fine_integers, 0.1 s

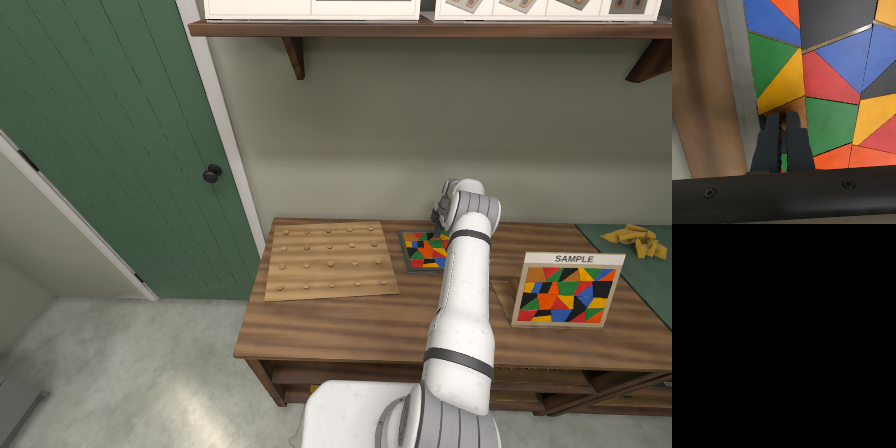R 748 -239 805, 1 0 -100, -100 -7 -1, 4. Base. Camera 5 153 1568, 72 2 -70, 3 -100 0
74815,-23898,80480,-22957,21355,-39,435,0,0,0

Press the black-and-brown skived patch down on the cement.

74627,-22698,79421,-22948,21370,-25,717,4,-1,1
